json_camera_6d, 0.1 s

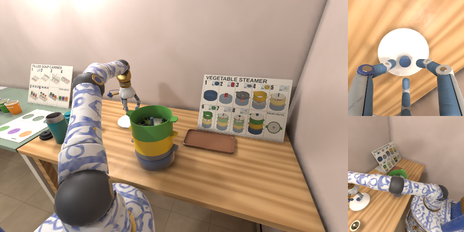R -256 -39 984, 2 82 58, 12 -57 81, 50, tips 0 -33 146, 29 17 147, -29 16 146. Base. Camera 540, -3 -86 -51
{"arm": {"position": [-0.256, -0.039, 0.984], "rotation": [-0.993, -0.056, 0.106, 0.119, -0.574, 0.810], "gripper": 0.050, "thumb": [0.000, -0.033, 0.146], "index": [0.029, 0.017, 0.147], "middle": [-0.029, 0.016, 0.146]}, "base": [0.000, 0.000, 0.000]}

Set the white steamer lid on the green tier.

{"arm": {"position": [-0.260, -0.021, 0.995], "rotation": [-0.993, -0.057, 0.106, 0.119, -0.574, 0.810], "gripper": 0.047, "thumb": [0.000, -0.030, 0.146], "index": [0.026, 0.015, 0.147], "middle": [-0.027, 0.015, 0.146]}, "base": [0.000, 0.000, 0.000]}
